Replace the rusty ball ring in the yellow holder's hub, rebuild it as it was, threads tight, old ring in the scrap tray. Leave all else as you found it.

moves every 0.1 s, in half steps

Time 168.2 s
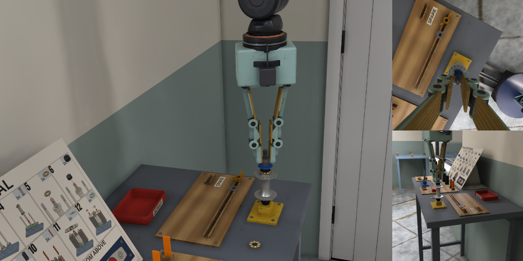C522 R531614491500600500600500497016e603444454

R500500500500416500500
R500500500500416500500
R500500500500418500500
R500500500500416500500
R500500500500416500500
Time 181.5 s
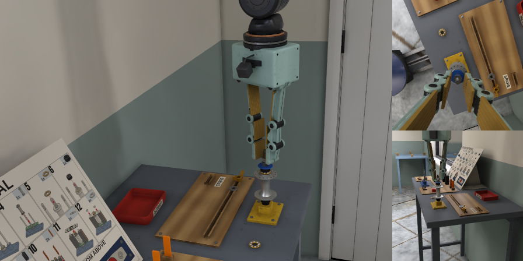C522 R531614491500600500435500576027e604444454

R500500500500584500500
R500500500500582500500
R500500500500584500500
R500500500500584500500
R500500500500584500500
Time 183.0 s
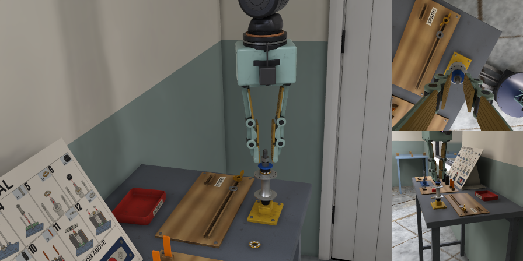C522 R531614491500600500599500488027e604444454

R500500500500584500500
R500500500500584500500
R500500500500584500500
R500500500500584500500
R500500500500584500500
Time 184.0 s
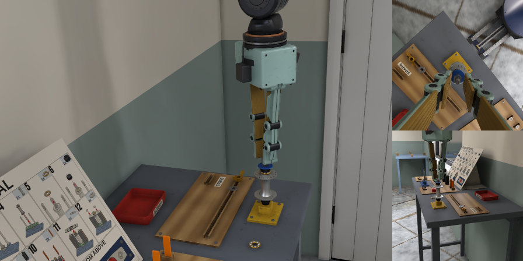C522 R531614491500600500538500407027e603444454

hold
hold
hold
hold
hold
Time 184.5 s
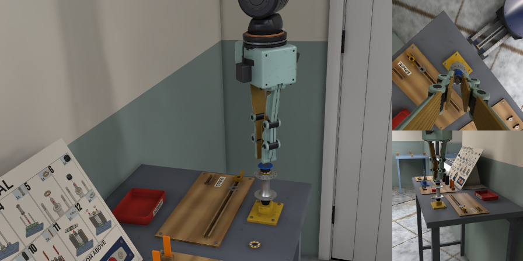C522 R531614491500600500538500408016e603444454

R500500500500492500500
R500500500500462500500
R500500500500434500500
R500500500500418500500
R500500500500416500500
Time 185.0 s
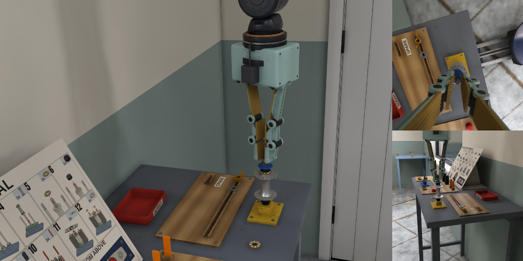C522 R531614491500600500577500437016e603444454

R500500500500416500500
R500500500500416500500
R500500500500416500500
R500500500500416500500
R500500500500416500500
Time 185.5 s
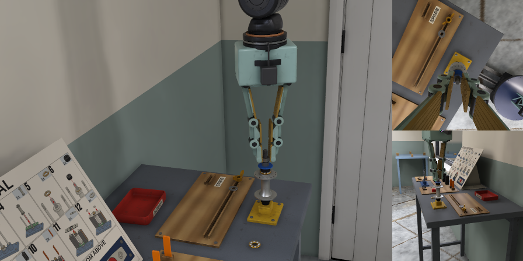C522 R531614491500600500600500509016e604444454

R500500500500416500500
R500500500500416500500
R500500500500416500500
R500500500500416500500
R500500500500416500500
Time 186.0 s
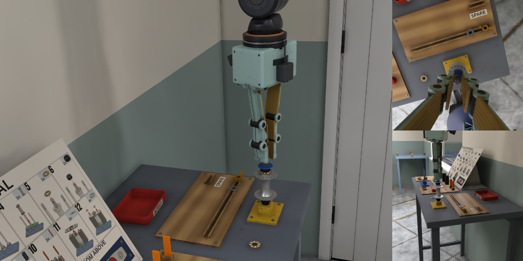C522 R531614491500600500571500571016e604444454

R500500500500416500500
R500500500500416500500
R500500500500418500500
R500500500500418500500
R500500500500416500500
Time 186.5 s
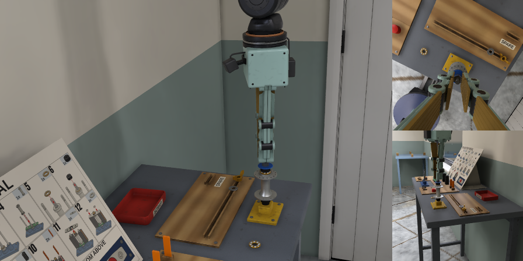C522 R531614491500600500494500600016e604444454

R500500500500416500500
R500500500500416500500
R500500500500416500500
R500500500500416500500
R500500500500416500500
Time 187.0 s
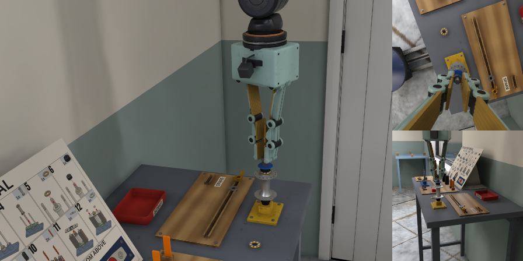C522 R531614491500600500431500573016e604444454

R500500500500416500500
R500500500500416500500
R500500500500416500500
R500500500500416500500
R500500500500416500500
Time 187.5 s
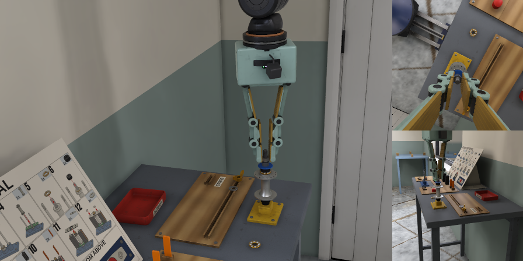C522 R531614491500600500400500496016e604444453

R500500500500416500500
R500500500500416500500
R500500500500416500500
R500500500500416500500
R500500500500428500500
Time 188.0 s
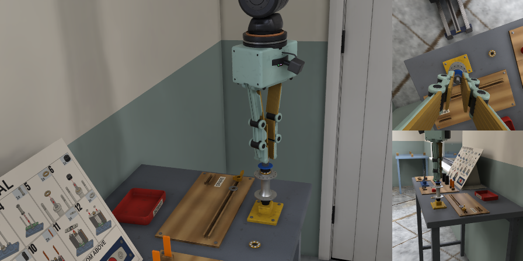C522 R531614491500600500431500428016e604444453

R500500500500460500500
hold
hold
R500500500500500500511
hold
hold
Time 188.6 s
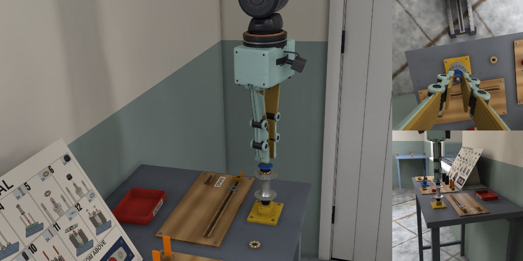C522 R531614491500600500439500420018e604444453

hold
R500500500500504500500
R500500500500528500500
R500500500500560500500
R500500500500580500500
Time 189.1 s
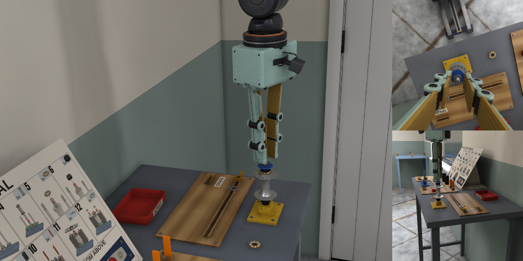C522 R531614491500600500429500430027e604444453

R500500500500584500500
R500500500500584500500
R500500500500584500500
R500500500500584500500
R500500500500584500500
